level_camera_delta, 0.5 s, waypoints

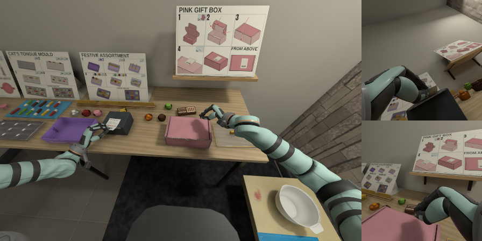R 95 414 380, -71 67 23, 8 -24 97, 0, tips 11 34 103, 18 40 105, 3 41 105. L -358 465 342, 53 44 73, -3 86 -50, 0, tips 13 -34 103, 17 -42 105, 3 -44 104. Base. Head 4 42. Camera 557, -1 76 65, 100 1 0

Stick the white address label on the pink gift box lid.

R500500499t500502499i501502500m500500500 L499457495500500500500t501494498i500506498m500501500 B500500500
